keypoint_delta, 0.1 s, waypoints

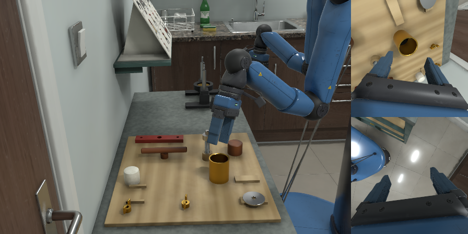R 377 557 1731, -15 99 2, -57 -10 81, 94. L 105 475 906, -27 92 -30, -46 -39 -79, 75. Base. Camera 1408, -2 40 91, 100 4 0

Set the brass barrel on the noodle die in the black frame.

R500500500 L497504485497497499504500493 B500500500
